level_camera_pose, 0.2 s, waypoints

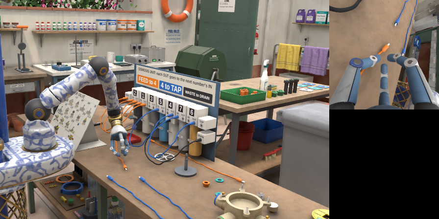R -188 683 1667, 26 64 -73, -72 -38 -59, 18, tips 0 -17 147, 15 8 147, -15 9 147. Base. Camera 741, 1 26 97, 100 -4 0
R453671667526564427428462441018t500500500i500500500m500500500 B500500500

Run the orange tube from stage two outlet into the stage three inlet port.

R453672666526564428428463441018m500500499 B500500499
